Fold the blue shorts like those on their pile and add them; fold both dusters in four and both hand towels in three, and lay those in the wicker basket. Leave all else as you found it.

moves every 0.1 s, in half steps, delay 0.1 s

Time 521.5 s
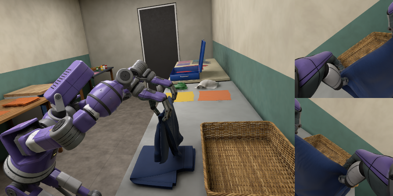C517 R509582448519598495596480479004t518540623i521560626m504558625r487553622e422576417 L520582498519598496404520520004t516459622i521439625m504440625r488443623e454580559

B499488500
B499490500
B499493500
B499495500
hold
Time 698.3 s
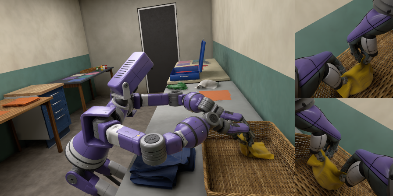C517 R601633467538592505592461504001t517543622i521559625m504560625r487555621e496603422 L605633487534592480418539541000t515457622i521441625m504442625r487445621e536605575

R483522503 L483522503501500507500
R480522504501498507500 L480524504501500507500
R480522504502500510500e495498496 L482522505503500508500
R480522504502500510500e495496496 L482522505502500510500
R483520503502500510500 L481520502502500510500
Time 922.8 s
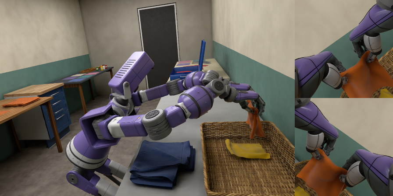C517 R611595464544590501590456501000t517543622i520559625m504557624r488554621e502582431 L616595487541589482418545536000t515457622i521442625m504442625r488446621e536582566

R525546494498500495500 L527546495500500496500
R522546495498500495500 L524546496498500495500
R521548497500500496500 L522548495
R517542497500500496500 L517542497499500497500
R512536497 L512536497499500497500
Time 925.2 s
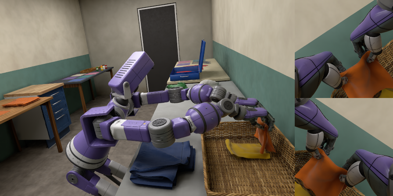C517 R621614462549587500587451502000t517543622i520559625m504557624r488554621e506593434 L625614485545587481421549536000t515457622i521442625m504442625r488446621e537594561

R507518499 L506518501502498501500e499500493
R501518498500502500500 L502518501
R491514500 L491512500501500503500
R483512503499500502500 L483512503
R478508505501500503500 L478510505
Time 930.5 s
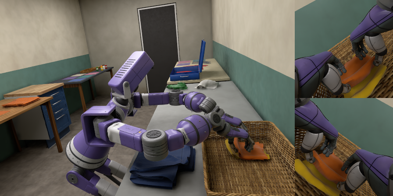C517 R596640467521598505598479500034t515522624i521571625m504571626r488572622e498599424 L601639490517597486410522538035t515478624i521428625m504428625r488428621e537602574

R469494506503500512500t500497500i500503500m500503500r500503500 L470496508503500512500t500503500i500498500m500498500r500498500
R469492506503500512500 L471492506502500514500i500498500m500498500r500498500
R478488505502500510500t500498500m500502500 L478488505502500510500
R488478503i500501500r500501500 L486478502502500505500
R492464503 L491464500
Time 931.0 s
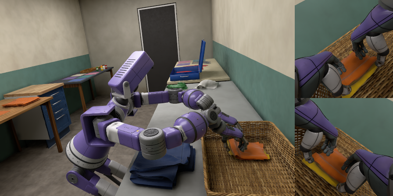C517 R589638468511599507599489499041t515519624i521575625m504575626r488575622e497596422 L594638491508599488408512538041t515481624i521425625m504425625r488424621e537599576

R495454502 L493454501501500498500
R496452500499500497500 L495454502500500496500
R496456498498500495500 L497458503500500496500
R496458498498500495500 L498456504498500495500
R495458496500500496500 L498458505
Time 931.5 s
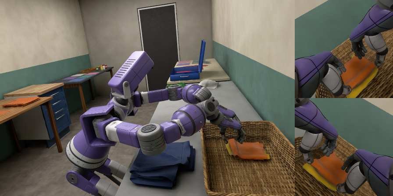C517 R587627469513599507599487499042t515519624i521575625m504575626r488576622e496592421 L592627492510599488409514538042t515481624i521425625m504425625r488424621e537594577

R495458496500500496500 L498458508498500495500
R496460494500500496500 L497458507e498478510
R494460493498498495500e489484495 L498460508500500496500e497476512
R495458491498498495500e489478495 L500460509500500496500e497476507
R496458489500500496500 L499458511498500495500
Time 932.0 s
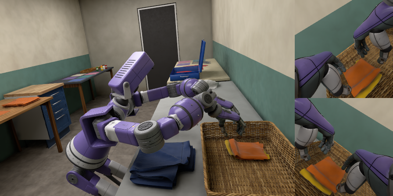C517 R586615467518598506598482500042t515519624i521575625m504575626r488576622e493586420 L592615494514598487409518538042t515481624i521425625m504425625r488424621e536588579

R497462488500502496500 L500462513498500495500
R496468489 L501468512500500496500
R497474492499500497500 L501474507
R499482493499500497500 L500482504
R500490496 L500490504499500497500
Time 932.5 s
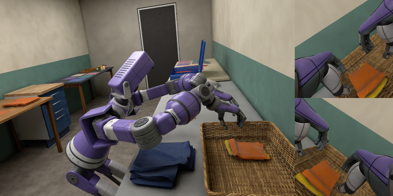C517 R586607465521598506598479499042t515519624i521575625m504575626r488576622e492584419 L592607496518597486410522538042t515481624i521425625m504425625r488424621e535585581

hold
L502498501500500500500
R500500500
hold
hold
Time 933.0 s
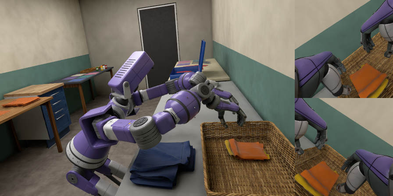C517 R586606464521598505598479499042t515519624i521575625m504575626r488576622e492583419 L592605497518597486410522538042t515481624i521425625m504425625r488424621e535585581

B494499496
B482496489
B469493481
B457491475
B448489469
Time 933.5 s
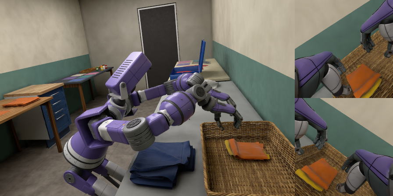C517 R578606459521598505598479497042t515519624i521575625m504575626r488576622e482583417 L585606492518597486411522540042t515481624i521425625m504425625r488424621e530585578

B442488465
B437487462
B435486461
B436487462
B442488465
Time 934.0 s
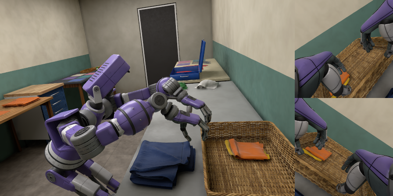C517 R536606441522598502596479484042t515519624i521575625m504575626r488576622e436583411 L547606473516597484417522551042t515481624i521425625m504425625r488424621e504585565

B449490469
B458491474
B470493481
B482496489
B495499496
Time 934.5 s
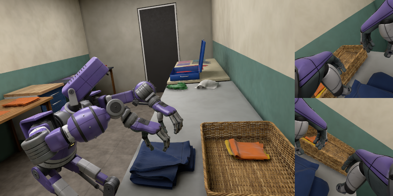C517 R499605430522597500594478474042t515519624i521575625m504575626r488576622e398584411 L514605461515597482423523560042t515481624i521425625m504425625r488424621e482585557

L506504501 B501498496
B503495490
B502491483
B502488476
B502485471
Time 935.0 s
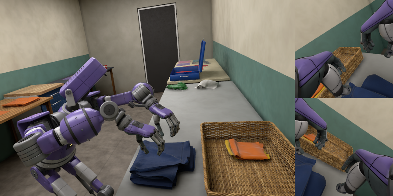C517 R495606424522598499593479471042t515519624i521575625m504575626r488576622e392583408 L511605454514597481425522562042t515481624i521425625m504425625r488424621e481585551

B503482465
R500500500 B504478459
B505476453
B505474448
B505471443
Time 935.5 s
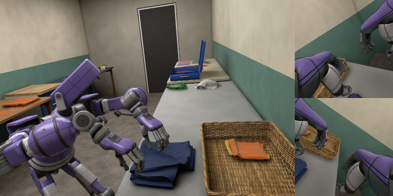C517 R476606398522598496589479459042t515519624i521575625m504575626r488576622e372583396 L496605425511597480434522572042t515481624i521425625m504425625r488424621e479585526

B505469439
B506467435
B506465431
B506463429
B506462427
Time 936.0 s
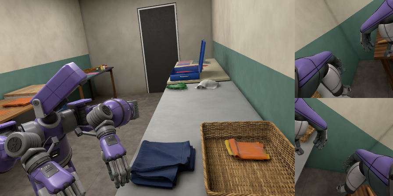C517 R436606359520598491577479440042t515519624i521575625m504575626r488576622e334583381 L462606381506597478452522585042t515481624i521425625m504425625r488424621e469585483

B507461423
B507460422
B506460421
B506459419
B506459420
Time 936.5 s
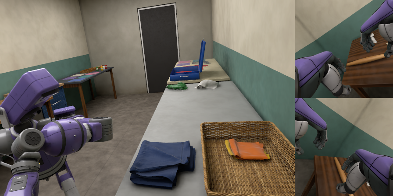C517 R377606326517598486557479421042t515519624i521575625m504575626r488576622e285583375 L408606340500597477478522595042t515481624i521425625m504425625r488424621e442585435

B507459421
B507459419
B507459420
B506460422
B506462427
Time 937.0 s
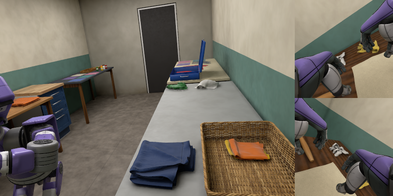C517 R307606310512598482531479407042t515519624i521575625m504575626r488576622e234583384 L341606314493597478507522597042t515481624i521425625m504425625r488424621e402585396

B506463428
B506465430
B506467435
B506469440
B505471444
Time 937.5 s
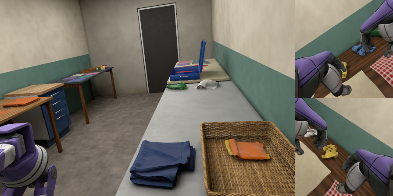C517 R244606313507598479506479403042t515519624i521575625m504575626r488576622e193583404 L278606309488597481532522592042t515481624i521425625m504425625r488424621e358585372

B505474448
B505477453
B504479459
B503481463
B503484469
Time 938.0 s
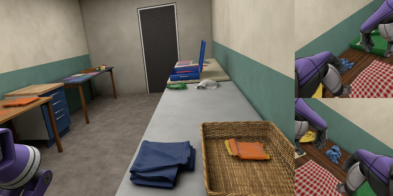C517 R202606325503598478488479403042t515519624i521575625m504575626r488576622e167583424 L234605315484597483548522585042t515481624i521425625m504425625r488424621e324585362

B503488476
B502491482
B501494488
hold
hold
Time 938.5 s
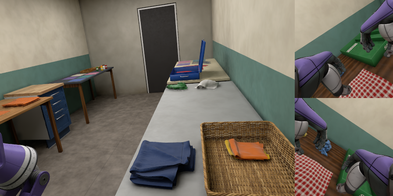C517 R183606334501598478480479404042t515519624i521575625m504575626r488576622e157583435 L214605321483597485555522581042t515481624i521425625m504425625r488424621e308585360

hold
hold
B497502504
B493505510
B488508517
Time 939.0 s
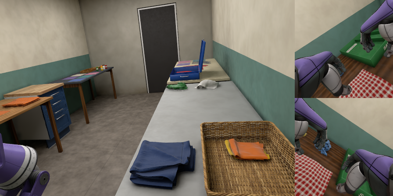C517 R184606334501598478481479404042t515519624i521575625m504575626r488576622e159583434 L215606321483597485554522581042t515481624i521425625m504425625r488424621e311585361

B484512524
B479515531
B475517536
B471520543
B467523549
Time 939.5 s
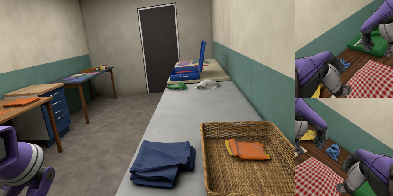C517 R207606332503598478489479403042t515519624i521575625m504575626r488576622e171583430 L239606322484597483547522585042t515481624i521425625m504425625r488424621e329585370

B464525553
B461527557
B458529561
B454531567
B452532569
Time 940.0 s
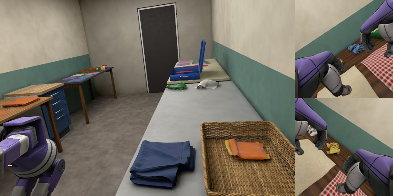C517 R256606334508598480509479403042t515519624i521575625m504575626r488576622e203583424 L290606331488597480529522593042t515481624i521425625m504425625r488424621e369585396

B450533573
B449534575
B446535578
B445536579
B445536579
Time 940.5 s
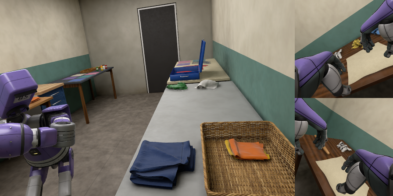C517 R321606354513598482535479409042t515519624i521575625m504575626r488576622e245583425 L355606360494597478503522597042t515481624i521425625m504425625r488424621e413585444

B445536580
B445536580
B445536579
B445536580
B446535578
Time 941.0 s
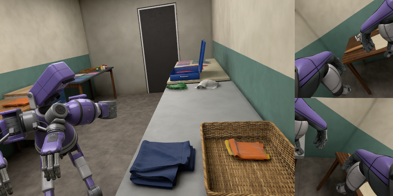C517 R383606394517598487560479423042t515519624i521575625m504575626r488576622e289583440 L413606409500597477474522594042t515481624i521425625m504425625r488424621e444585506

B447534576
B449533574
B451532571
B454531567
B458529561
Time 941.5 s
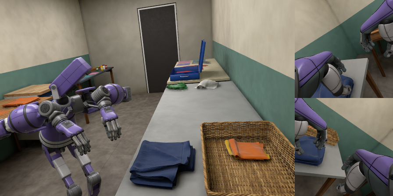C517 R427606446520598492579479442042t515519624i521575625m504575626r488576622e325583465 L452605469507597478450522583042t515481624i521425625m504425625r488424621e455585571

B462526556
B464525554
B467523549
B472520542
B476517536
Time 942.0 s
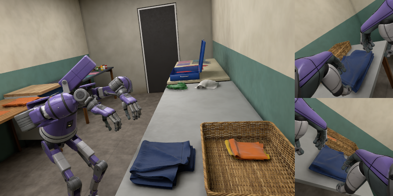C517 R450605492522598496589479460042t515519624i521575625m504575626r488576622e346583489 L470605520511597480434523571042t515481624i521425625m504425625r488424621e453585620

B480514529
B484512523
B488509518
B493505511
B497502504
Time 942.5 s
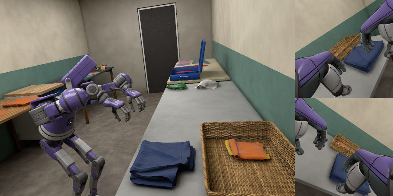C517 R458605517522598498593479469042t515519624i521575625m504575626r488576622e355583503 L474605546513597481427523564042t515481624i521425625m504425625r488424621e447585644

B500501501
B501503501
B501505502
B501507503
B501509504
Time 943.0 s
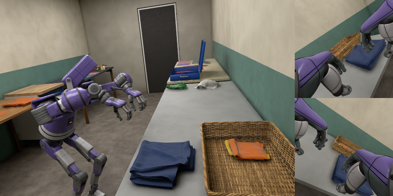C517 R459606520522598499593479470042t515519624i521575625m504575626r488576622e356583505 L476605549513597481426522563042t515481624i521425625m504425625r488424621e447585647

B501511505
B502513505
B502515506
B503516507
B503518508
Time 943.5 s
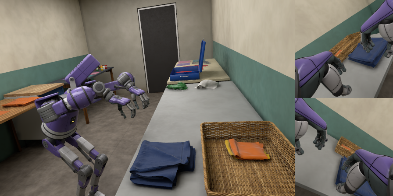C517 R466606528522598499594479472042t515519624i521575625m504575626r488576622e364583512 L481605558514597482425522562042t515481624i521425625m504425625r488424621e451585656

B503520509
B503522509
B503523510
B504525511
B504527511
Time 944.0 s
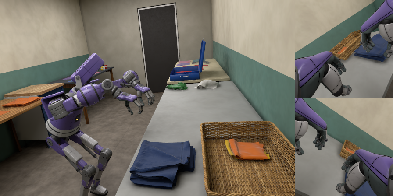C517 R475605540522598500594479475042t515519624i521575625m504575626r488576622e372583520 L489605570514597482423522560042t515481624i521425625m504425625r488424621e456585666

B504528512
B504530513
B505531513
B505533513
B505534514
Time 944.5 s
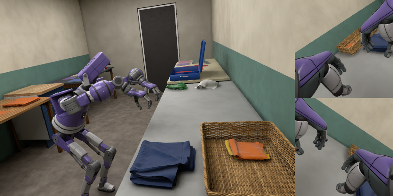C517 R487605559522598501595479479042t515519624i521575625m504575626r488576622e386583535 L501605590515597483420522556042t515481624i521425625m504425625r488424621e463585684

B505535515
B505535516
B505537516
B506537516
B506539516
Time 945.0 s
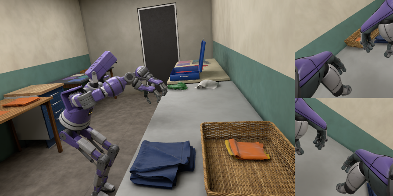C517 R502606583522598502596479484042t515519624i521575625m504575626r488576622e402583553 L514605615516597484417522551042t515481624i521425625m504425625r488424621e471585707

B506539517
B505540517
B506541517
B506542518
B506542518
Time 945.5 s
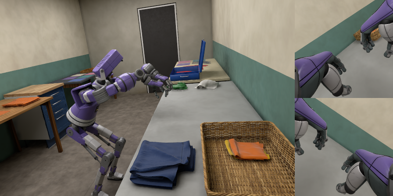C517 R517605611522598503597479490042t515519624i521575625m504575626r488576622e419583575 L527605643517597485414522546042t515481624i521425625m504425625r488424621e478585733

B506541518
B506542518
B506543518
B506543518
B506542518
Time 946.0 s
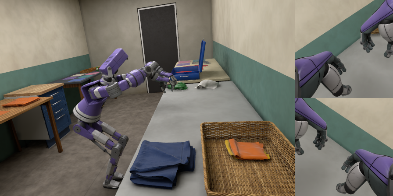C517 R531606642522598505598479497042t515519624i521575625m504575626r488576622e436583600 L539605675518597486411522541042t515481624i521425625m504425625r488424621e484585761

B506542518
B506542518
B506542518
B506542518
B506540517
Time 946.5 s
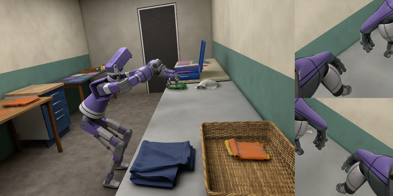C517 R543606674521598506598479503042t515519624i521575625m504575626r488576622e451583625 L548605707519597487409522535042t515481624i521425625m504425625r488424621e489585789

B506539516
B505539516
B505538516
B505537516
B505536516
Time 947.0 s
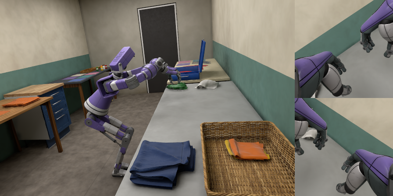C517 R552605704521598507597479509042t515519624i521575625m504575626r488576622e463583650 L555605738520597488407522529042t515481624i521425625m504425625r488424621e491585816

B505536515
B505535515
B505533514
B505531514
B505530513
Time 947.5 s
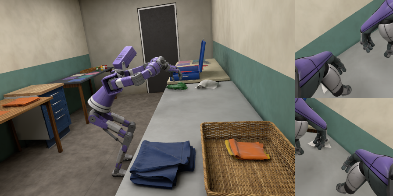C517 R559605732520598508597479515042t515519624i521575625m504575626r488576622e473583672 L560605765520597489405522524042t515481624i521425625m504425625r488424621e491585840

B504528512
B504527511
B504526511
B504525510
B503523510
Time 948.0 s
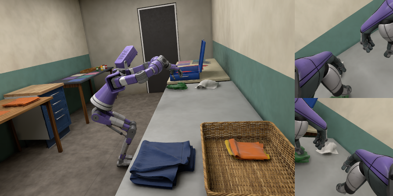C517 R563605754520598509596479519042t515519624i521575625m504575626r488576622e480583691 L563605787521597490405522519042t515481624i521425625m504425625r488424621e491585859

B503520509
B503519508
B503517507
B502515506
B502513506
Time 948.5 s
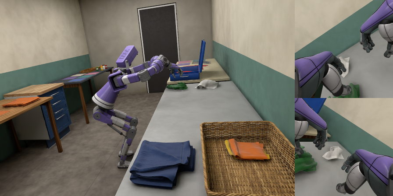C517 R565606770520598510595479522042t515519624i521575625m504575626r488576622e484583705 L564605804521597491404522516042t515481624i521425625m504425625r488424621e490585873

B502512505
B502510504
B501508503
B501505503
B500503502
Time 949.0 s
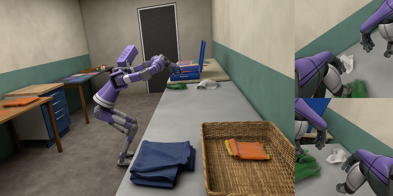C517 R567606779519598510595479523042t515519624i521575625m504575626r488576622e487583712 L565606813521597491404522515042t515481624i521425625m504425625r488424621e489585880

B500502501
hold
hold
hold
hold
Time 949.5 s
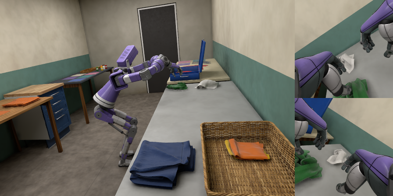C517 R567605781519598510595479524042t515519624i521575625m504575626r488576622e487583713 L565605814521597491404522514042t515481624i521425625m504425625r488424621e489585882

B501498503
B502493510
B503487519
B505481527
B507476534
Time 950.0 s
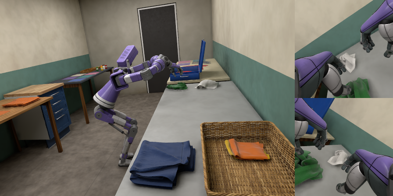C517 R568605783519598511594479526042t515519624i521575625m504575626r488576622e490583713 L565605816522597492403522512042t515481624i521425625m504425625r488424621e487585882

B509471541
B509468546
B510465551
B511464553
B512464553
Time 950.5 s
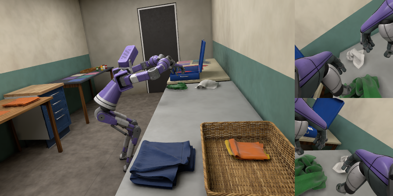C517 R575605796517598514588479542042t515519624i521575625m504575626r488576622e513583715 L567605828523597496403523495042t515481624i521425625m504425625r488424621e478585879

B511465551
B510466549
B510468547
B509472541
B507477534
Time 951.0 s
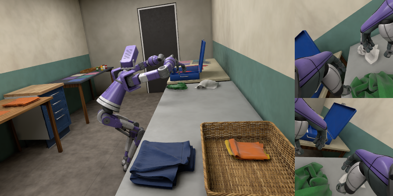C517 R581605810514598517580479556042t515519624i521575625m504575626r488576622e531583719 L567605840523597499405522479042t515481624i521425625m504425625r488424621e472585876

B505481528
B503486520
B502492511
hold
hold
